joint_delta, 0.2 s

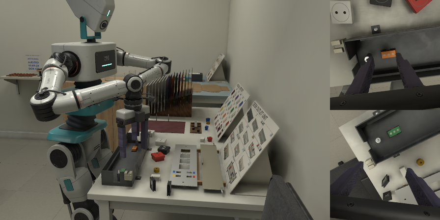R joints 49 60 -44 109 -105 104 -117, 422 -334 142, -1 1 -100, 41 91 0, 98. L joints 83 8 -103 111 79 -79 -65, 304 -25 78, 0 0 -100, 19 -98 0, 50. Torso joints 391. Base. Camera 822 -1288 579, -27 93 -26, 96 28 1

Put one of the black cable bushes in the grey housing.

R532429489373445501628470 L538579517561535488473500 B500500500
